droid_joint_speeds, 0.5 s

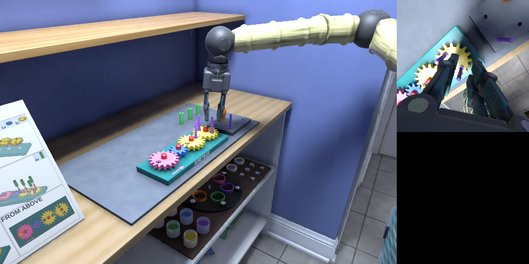R joints 110 51 74 106 99 83 -74, 737 -236 114, 6 2 -100, -79 -61 -6, 27. Torso joints 564. Base. Camera 215 474 491, 57 -69 -45, -77 -64 0

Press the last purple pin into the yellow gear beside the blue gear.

[0.10, 0.14, 0.03, -0.12, 0.10, 0.21, -0.25, 0.76, 0.001, 0.000, 0.000, 0.000]
